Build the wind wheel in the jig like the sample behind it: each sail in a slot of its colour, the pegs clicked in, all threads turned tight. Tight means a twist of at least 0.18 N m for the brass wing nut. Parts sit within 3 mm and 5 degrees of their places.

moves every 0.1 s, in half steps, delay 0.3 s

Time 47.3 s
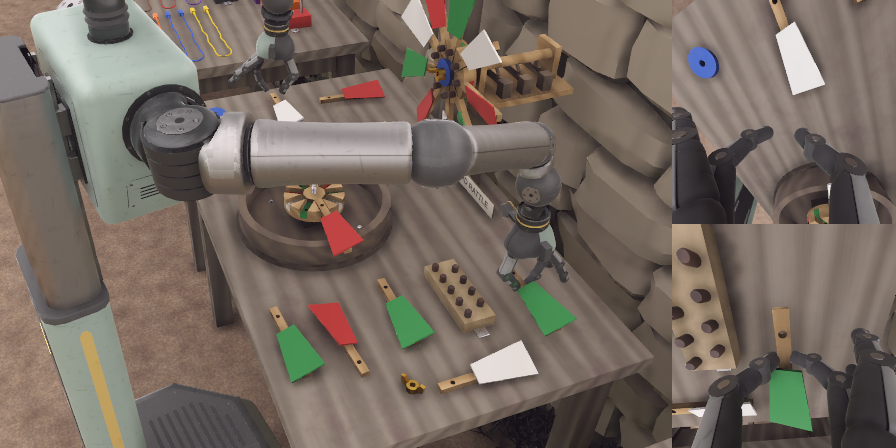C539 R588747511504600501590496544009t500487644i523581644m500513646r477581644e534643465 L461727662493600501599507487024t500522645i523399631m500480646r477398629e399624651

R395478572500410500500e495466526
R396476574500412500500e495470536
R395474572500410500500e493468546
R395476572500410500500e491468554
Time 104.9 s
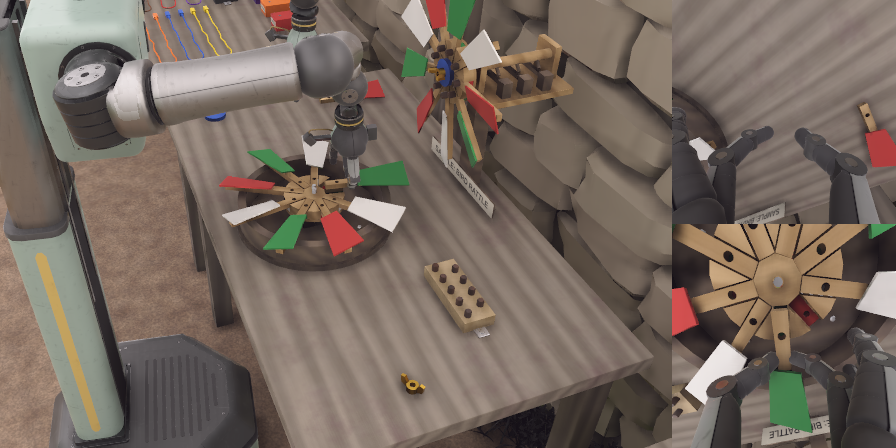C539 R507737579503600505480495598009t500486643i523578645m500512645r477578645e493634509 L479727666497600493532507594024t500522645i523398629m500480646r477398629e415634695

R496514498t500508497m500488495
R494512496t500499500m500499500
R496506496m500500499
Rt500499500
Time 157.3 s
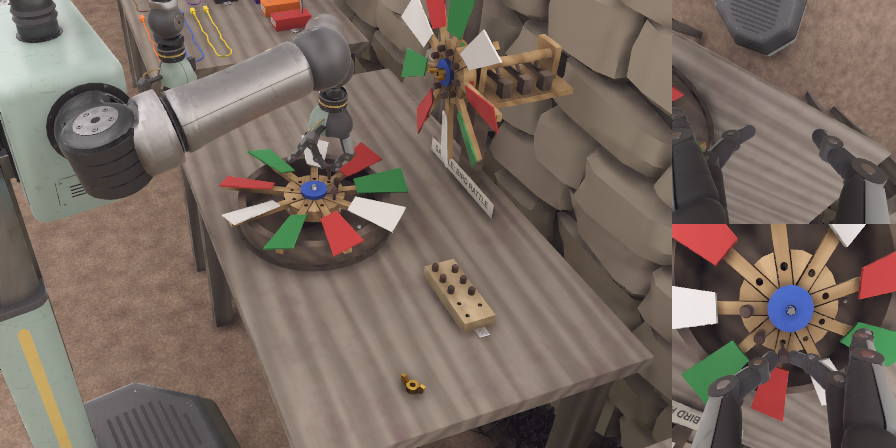C539 R496732585495600501408495539009t500485644i523584643m500512646r477581644e493633515 L411726625505600495429507570065t500542645i523397629m500459646r477398629e341638654

R496502496500498502500
R496506496
R498508498
R500506498
R500504496
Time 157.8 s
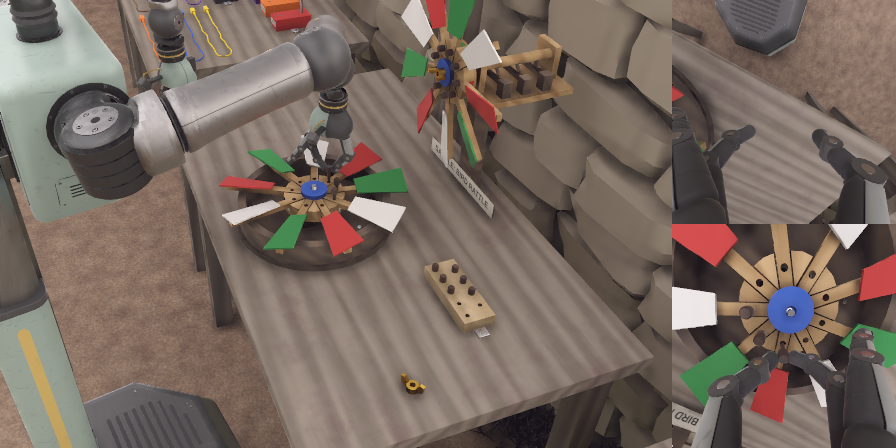C539 R495733585494600501408494538009t500485644i523584643m500512646r477581644e493634515 L411726625505600495429507570065t500542645i523397629m500459646r477398629e341638654

hold
hold
hold
R500502498
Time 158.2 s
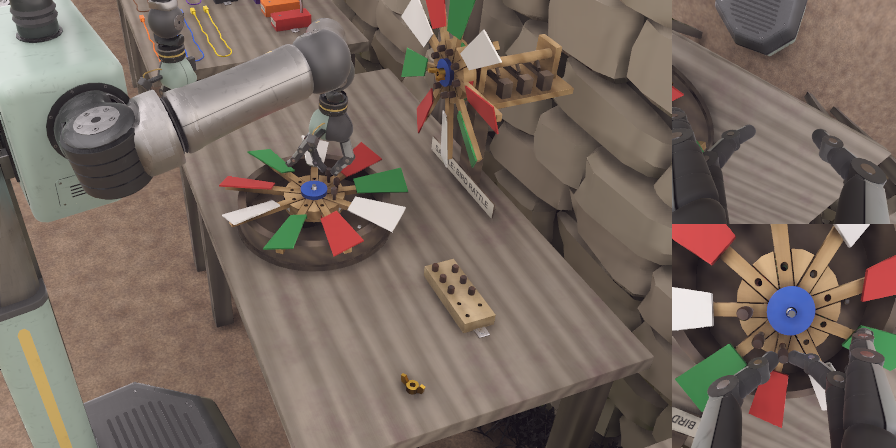C539 R495734585494600501408494538009t500485644i523584643m500512646r477581644e493635515 L411726625505600495429507570065t500542645i523397629m500459646r477398629e341638654

R500506498502502500500
R498508498504502500500
R498506498
hold
Rt500506498i500504498m500491497r500499500
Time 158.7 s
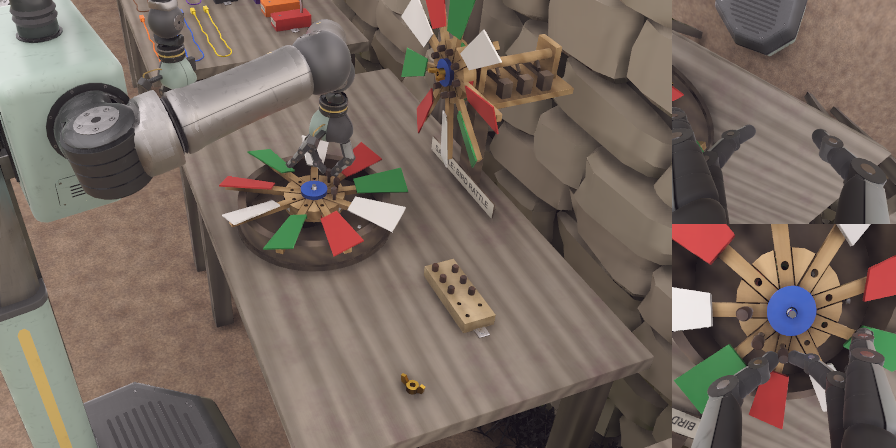C539 R495735585494600502408494539009t500485644i523584643m500512646r477581644e493636514 L411726625505600495429507570065t500542645i523397629m500459646r477398629e341638654

Rt500502499i500501499m500497499
R500498496t500499500i500499500m500501500r500501500
Rr500501500
Rt500499500i500497502
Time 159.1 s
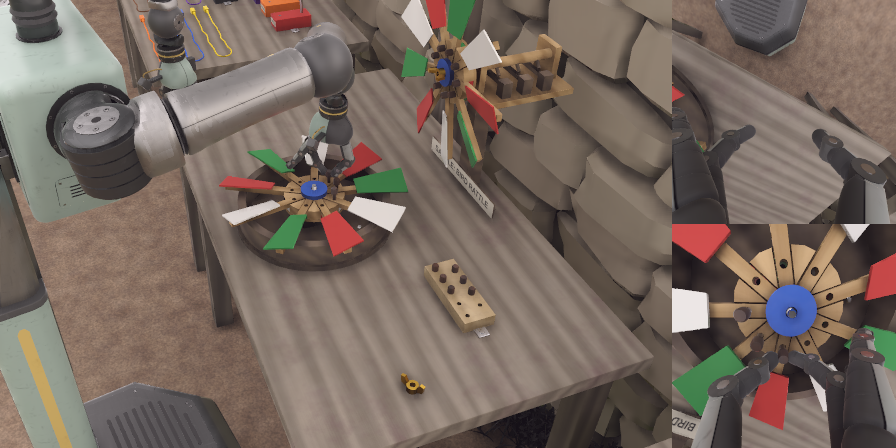C539 R495735585494600503408493539009t500485644i523585642m500512646r477580644e493636514 L411726625505600495429507570065t500542645i523397629m500459646r477398629e341638654

Rt500499500i500499501m500501500
Rt500497500i500501500m500503500r500504498
R498494498t500497500i500504498m500503500
R498470498t500498500i500507496r500506496
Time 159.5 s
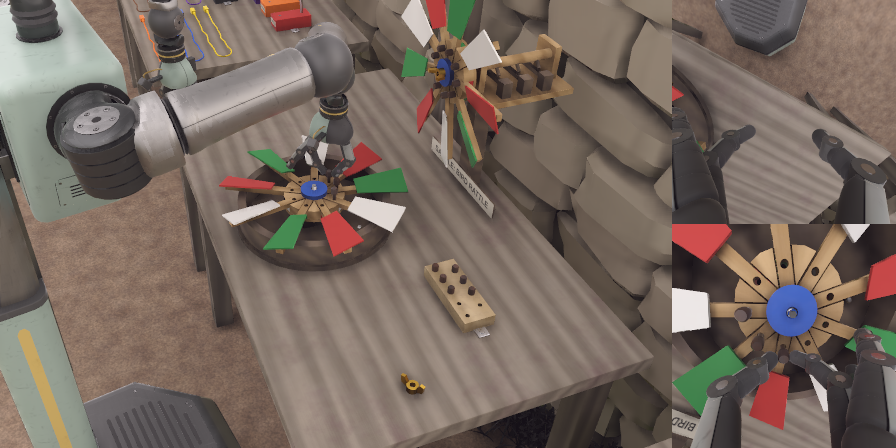C539 R495735585494600503408493539012t500484645i523583643m500514646r477581644e493636514 L411726625505600495429507570065t500542645i523397629m500459646r477398629e341638654

R506448490i500508495r500510493
R541458459i500511492m500501500r500514490e513468468
R578484426500498500500t500498500i500507494m500502500r500512491
R598500408m500503500r500509493
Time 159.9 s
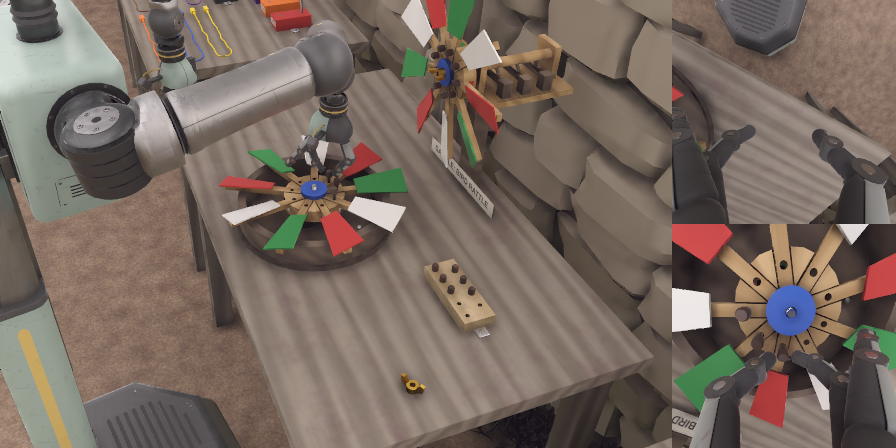C539 R495731585494600503408493539017t500481645i523588641m500517647r477586641e494633512 L411726625505600495429507570065t500542645i523397629m500459646r477398629e341638654

R602508404i500504497m500502500r500506496
R604508404i500506496
R600506406500498500500i500505496
R598504408i500504497e511498460
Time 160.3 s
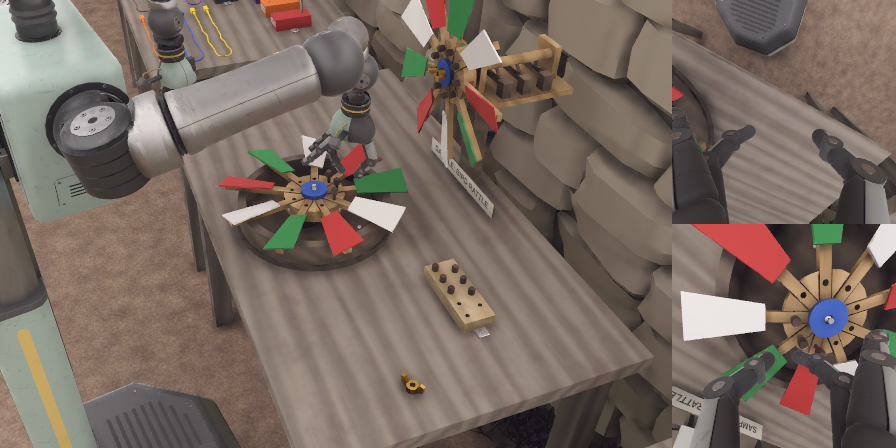C539 R509728573494600503408493538020t500480645i523593637m500518647r477599632e499630502 L411726625505600495429507570065t500542645i523397629m500459646r477398629e341638654

R602506406i500504497
R602508406498498498500e509518474
R600512406i500504496e508530486
R592530414e508548498
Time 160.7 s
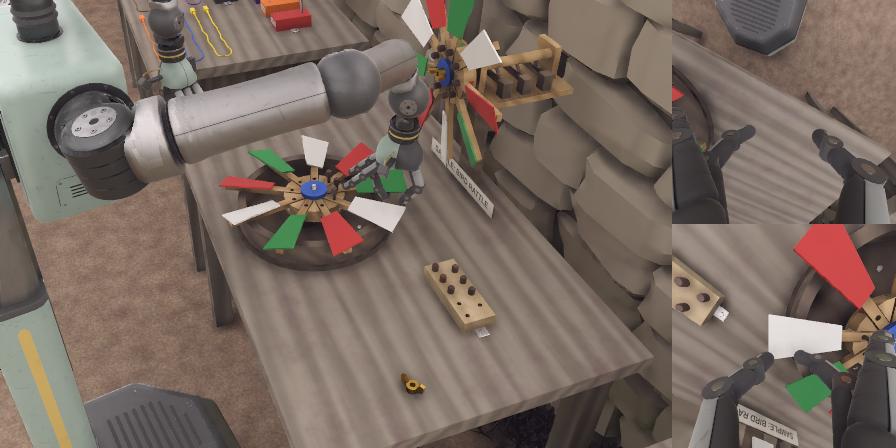C539 R535730550493600503407493537022t500479645i523598634m500519647r477602630e504630487 L411726625505600495429507570065t500542645i523397629m500459646r477398629e341638654

R578544426500500500500i500504496e506558512
R547554451e500558522
R518550480i500504496
R502530496
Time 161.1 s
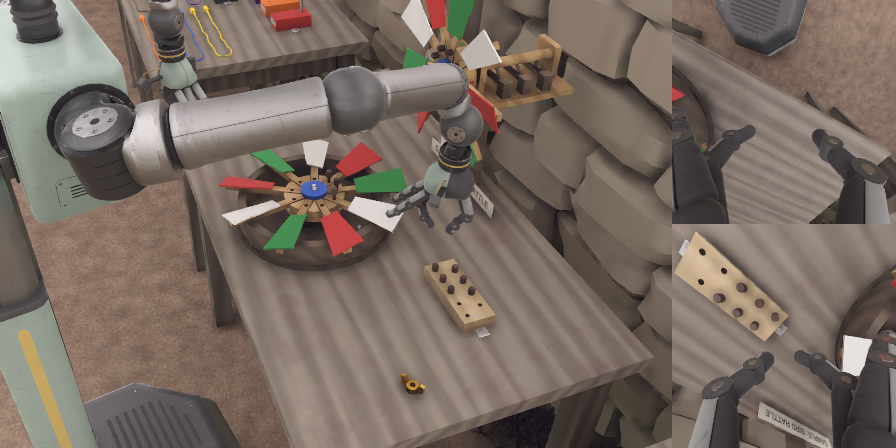C539 R554734533494600503407493536022t500479645i523599633m500519647r477602630e505636484 L411726625505600495429507570065t500542645i523397629m500459646r477398629e341638654

hold
hold
Ri500504496
hold
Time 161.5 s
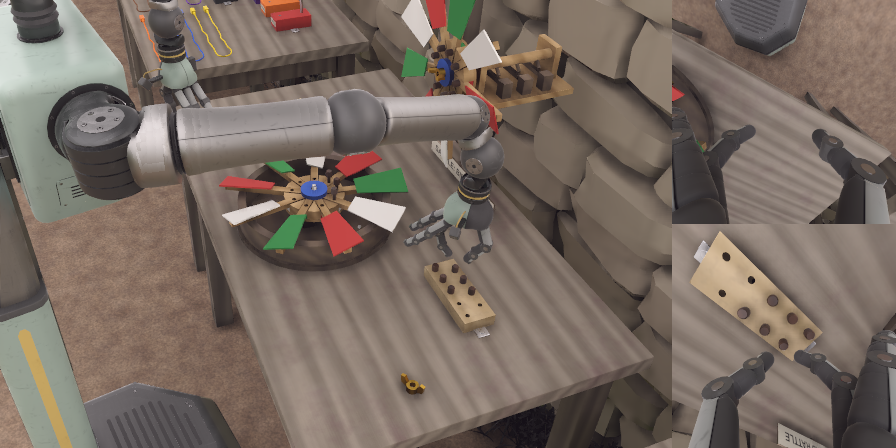C539 R561744527493600503407493536022t500479645i523598633m500519647r477602630e505645487 L411726625505600495429507570065t500542645i523397629m500459646r477398629e341638654

hold
R496500500i500504496
hold
hold
Ri500506494
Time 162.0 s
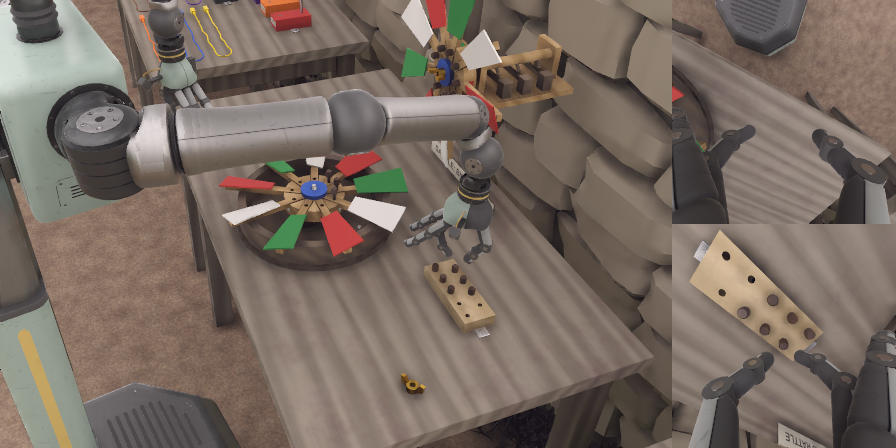C539 R561744527494600503407493536022t500479645i523598633m500519647r477602630e505645486 L411726625505600495429507570065t500542645i523397629m500459646r477398629e341638654

hold
Ri500504496
R496508498i500504496
R496524496
R496534496t500503500i500504496m500497500e496536514
R496532496t500504500m500495500e496536514
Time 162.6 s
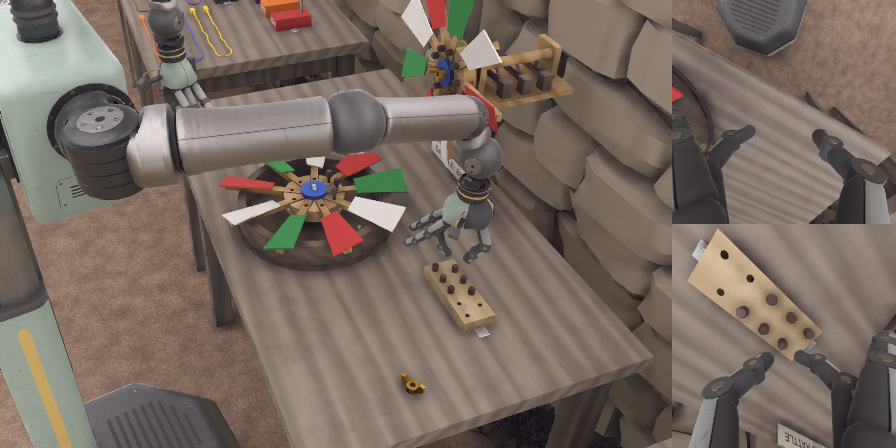C539 R560745527494600503407493536022t500479645i523598633m500519647r477602630e505645487 L411726625505600495429507570065t500542645i523397629m500459646r477398629e341638654

R498520496t500504500m500495500
R498506498t500504500m500495500
Rt500504500m500495500
Rt500504500m500495500
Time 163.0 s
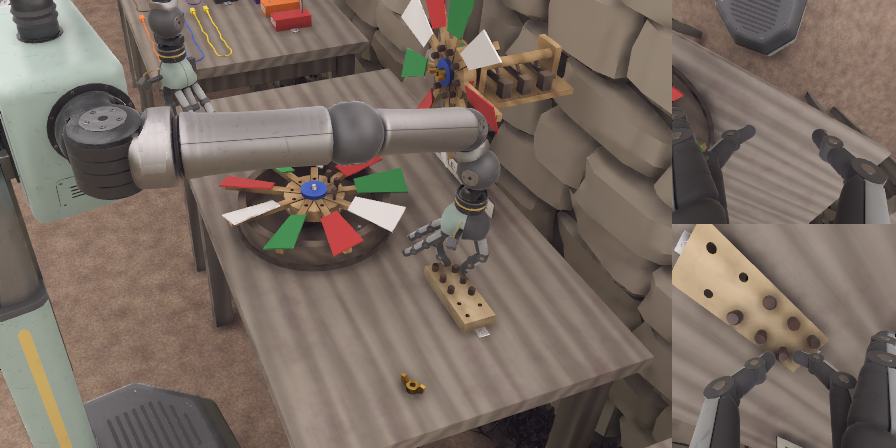C539 R560751527493600502407493536015t500482645i523598633m500515647r477602630e505651488 L411726625505600495429507570065t500542645i523397629m500459646r477398629e341638654

Rt500501500m500497499
Rt500504498i500503498m500492496r500497502
Rt500507497i500499501m500488494r500494505
Rt500508496i500495504m500488494r500494505
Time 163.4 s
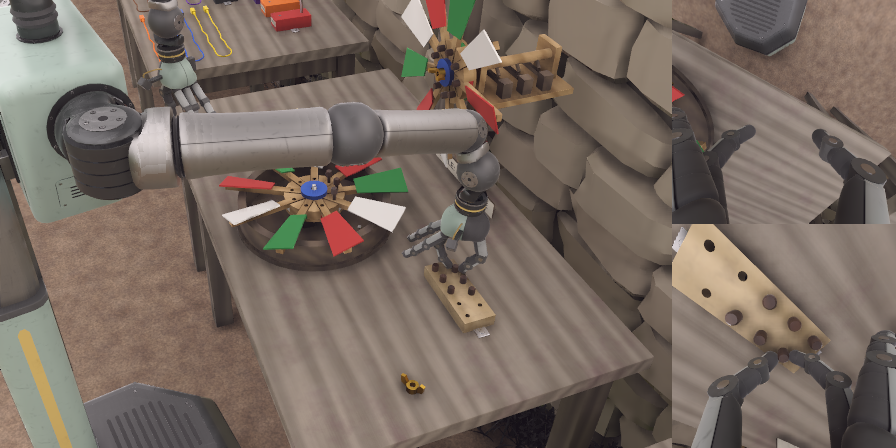C539 R560751527494600503407493536011t500484645i523598633m500513647r477602630e505651488 L411726625505600495429507570065t500542645i523397629m500459646r477398629e341638654

Rt500509497i500493506m500488495r500494505
Ri500493505r500494505
R496496496t500508497r500493505
R496482496i500498501r500493504
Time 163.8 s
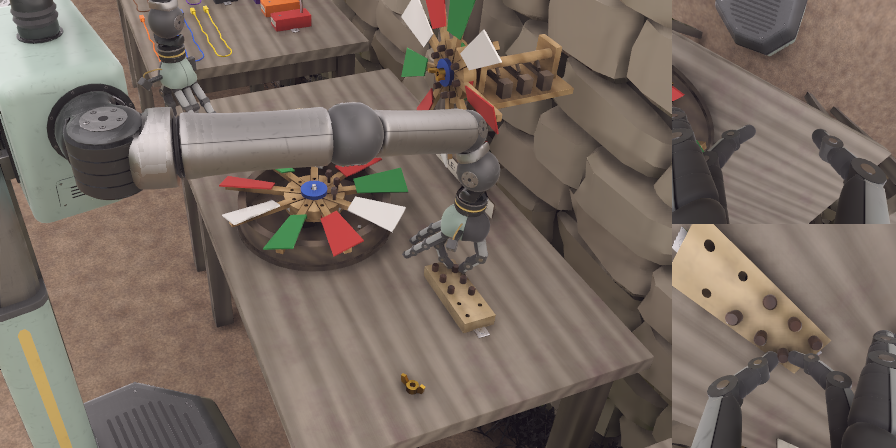C539 R560751527494600503407493536009t500485644i523596635m500512646r477597634e505651488 L411726625505600495429507570065t500542645i523397629m500459646r477398629e341638654

R498464498
R498448498i500502499r500495503
R490440502r500493504
R462436517
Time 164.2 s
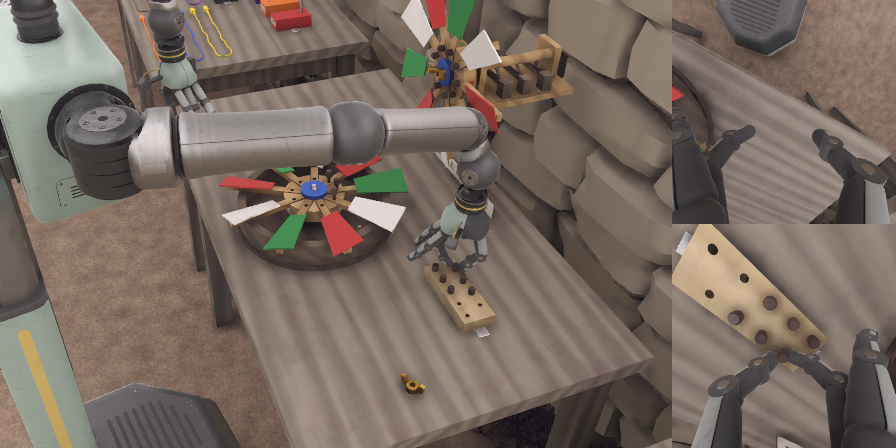C539 R560749527494600503407493536009t500485645i523586642m500512646r477588640e505650487 L411726625505600495429507570065t500542645i523397629m500459646r477398629e341638654

R431440533
R407456546
R395474554
R393484558500500500500e498484502
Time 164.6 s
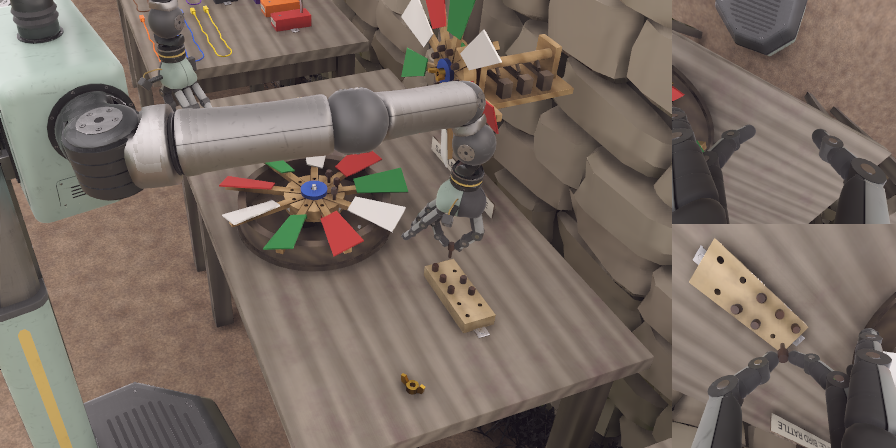C539 R553735531494600503407493536009t500485645i523588641m500512646r477581644e506639480 L411726625505600495429507570065t500542645i523397629m500459646r477398629e341638654

R393484558r500498500e496476518
R393484558e493476528
R391486558500500500500r500498501e493488534
R389486556e491492544
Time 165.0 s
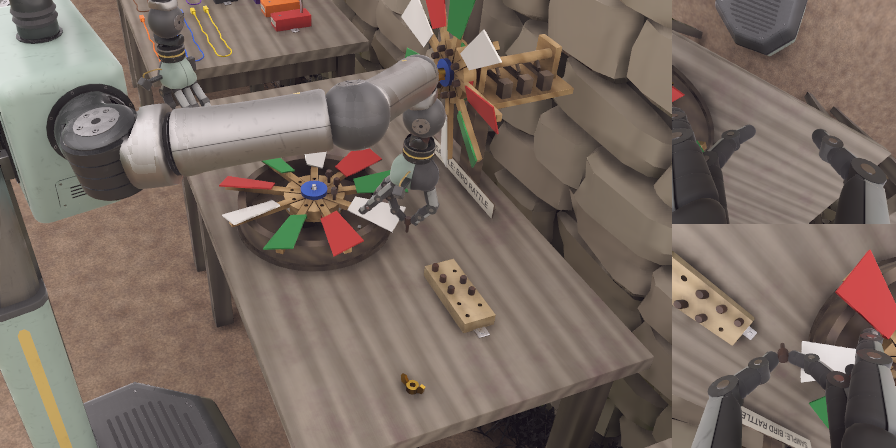C539 R530730544495600502407494536009t500485645i523588641m500512646r477580644e506634478 L411726625505600495429507570065t500542645i523397629m500459646r477398629e341638654

R395488554e487480550
R397494554500502502500e485484556
R407502548e485498558
R435516533500500500500
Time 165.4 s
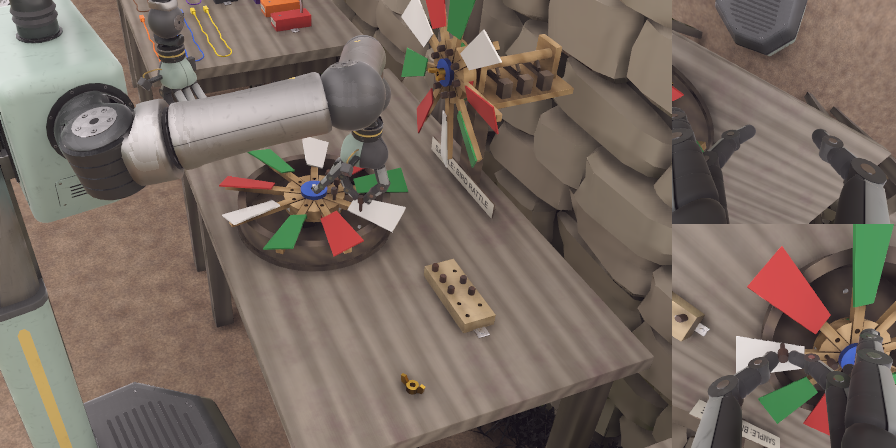C539 R507728556495600502407495536009t500485645i523588641m500512646r477578645e504630486 L411726625505600495429507570065t500542645i523397629m500459646r477398629e341638654

R466526517
R488520504
hold
hold
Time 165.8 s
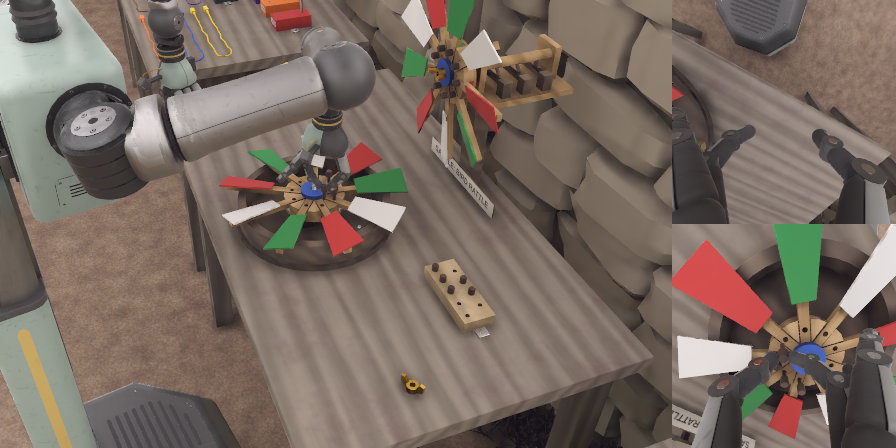C539 R492731564496600501407495537009t500485645i523588641m500512646r477578645e501631495 L410726625505600495429507570065t500542645i523397629m500459646r477398629e341638654

hold
R498500498
R500502496
R500504496
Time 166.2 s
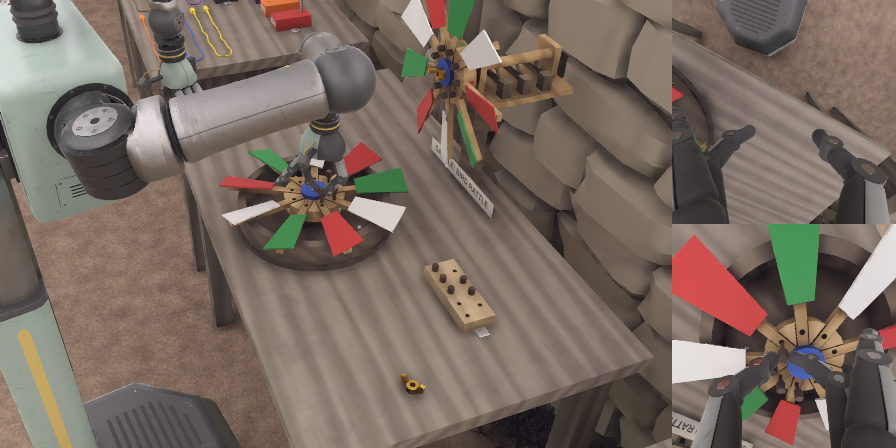C539 R492732564495600501407495537009t500485645i523588640m500512646r477578645e502632495 L411726625505600495429507570065t500542645i523397629m500459646r477398629e341638654

R500506496
R498506498
R498506498
hold
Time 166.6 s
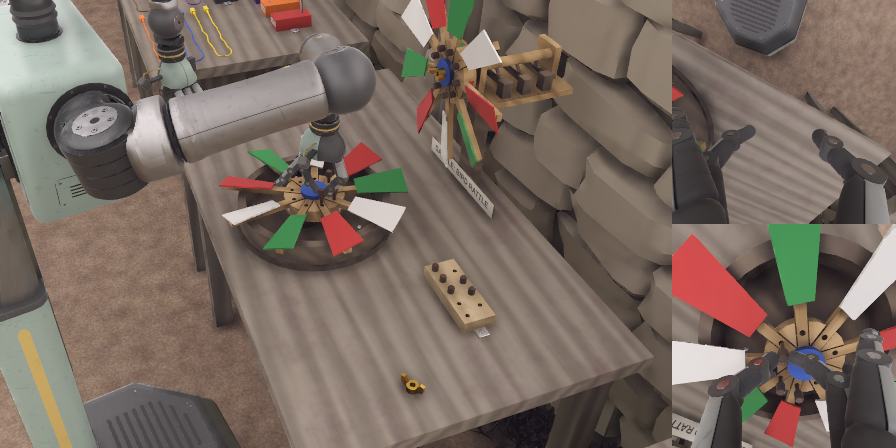C539 R492733564495600501407495537009t500485645i523588640m500512646r477578645e502632495 L411726625505600495429507570065t500542645i523397629m500459646r477398629e341638654

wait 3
R500498496
hold
R500498496
hold
hold
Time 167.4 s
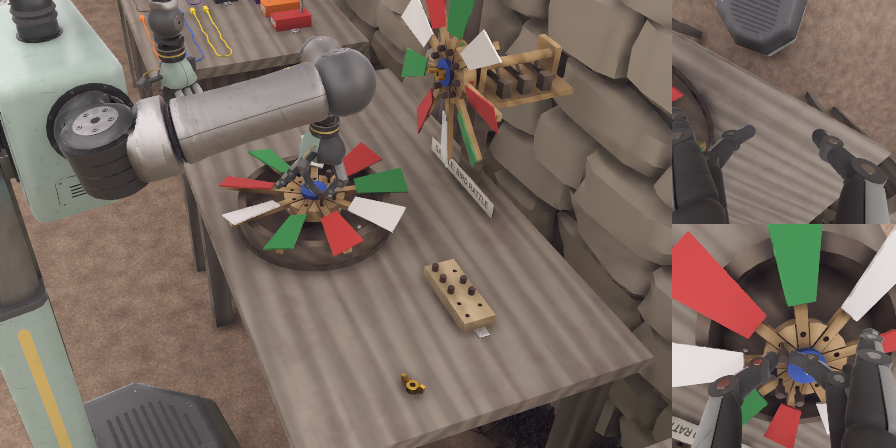C539 R492734564495600501407495537009t500485645i523588641m500512646r477578645e502633495 L411726625505600495429507570065t500542645i523397629m500459646r477398629e341638654

hold
R500502498
R500506496502500498500
R498508496
R498506496
R500504498
Rt500506498m500492497
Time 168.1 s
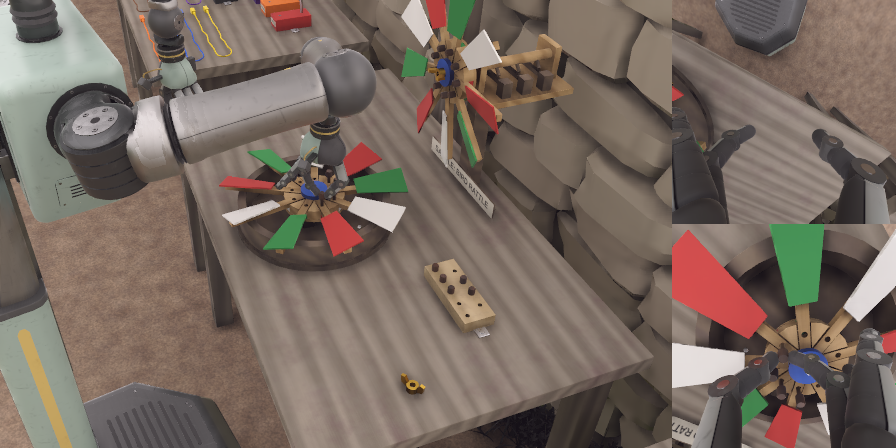C539 R492735564496600502407495537009t500485645i523588641m500512646r477578645e502634495 L411726625505600495429507570065t500542645i523397629m500459646r477398629e341638654

Rt500502499m500497499
R498498496t500499500m500501500
hold
R500498498t500499500
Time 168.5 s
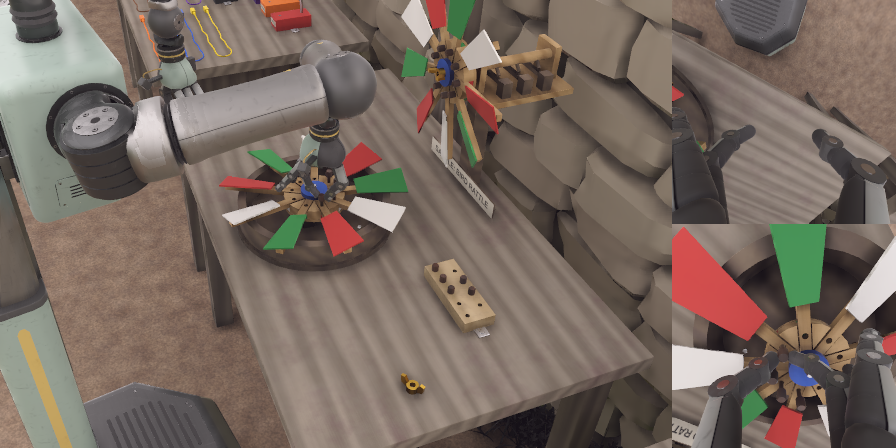C539 R492735564496600502407495537008t500486644i523588641m500512646r477578645e502634495 L411726625505600495429507570065t500542645i523397629m500459646r477398629e341638654

R500498498t500499500m500501500
Rt500497500m500502500
R498494498t500497500
R500470498t500498500i500503498m500502500r500505498
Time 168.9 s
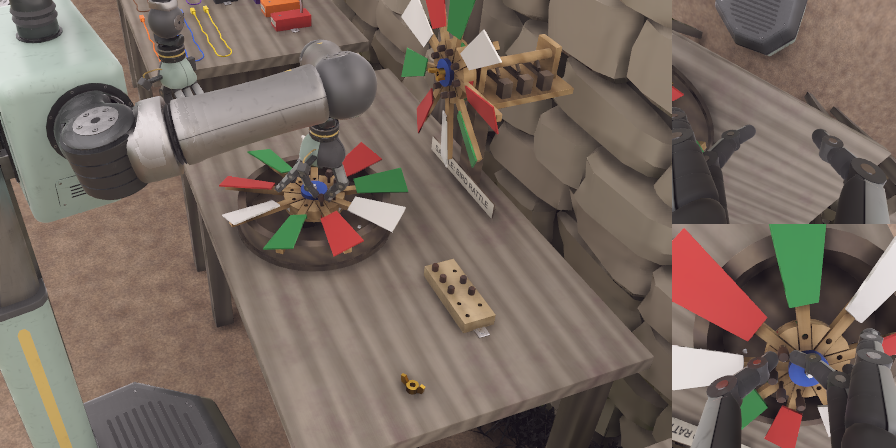C539 R492735564496600502407495537011t500484644i523588641m500514646r477578645e502634495 L411726625505600495429507570065t500542645i523397629m500459646r477398629e341638654

R506448492i500506495m500502500r500514492
R543464469502496500500i500509493r500514492
R583492444500490502500t500498500i500507495m500502500r500513492
R603512432500486502500i500507495m500503500r500512491e511498448
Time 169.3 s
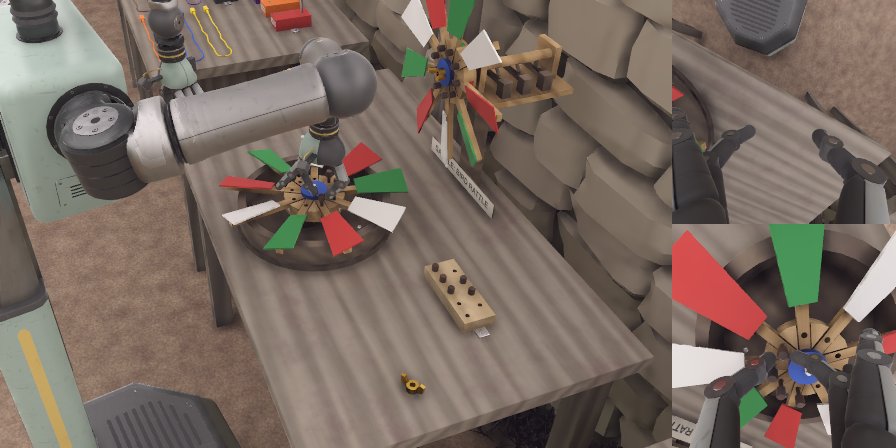C539 R492731564496600502407496537016t500481645i523590640m500516646r477581644e502631493 L411726625505600495429507570065t500542645i523397629m500459646r477398629e341638654

R607518430500486502500t500498500i500504497e509500454
R605518430500488500500i500504496r500506495e507504462
R603518430500488500500i500504496
R605516432500488500500r500502498
